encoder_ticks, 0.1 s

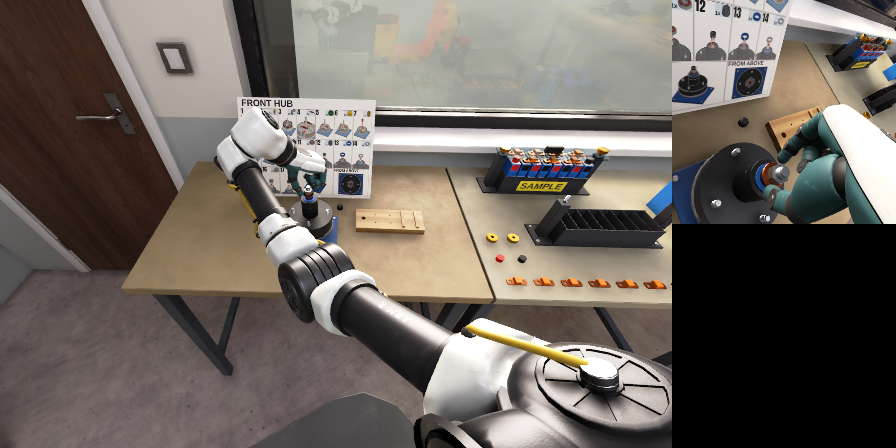R joints 54 -10 53 -44 -103 79, 615 -239 171, 0 1 -100, 13 -99 -1, 13, tips 15 26 124, 15 67 126, 6 43 73, -10 39 65, -21 40 59. Torso joints 400. Base. Head -27 46. Camera 71 -39 653, 61 -31 -73, -45 -89 0
2666,1933,2649,1547,878,2947,13,15,26,124,15,67,126,6,43,73,-10,39,65,-21,40,59,400,0,0,2048,1740,2572

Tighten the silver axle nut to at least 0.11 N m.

2580,1941,2830,1603,968,2654,14,14,27,124,15,66,126,6,43,74,-10,40,65,-21,39,59,400,0,0,2048,1740,2572
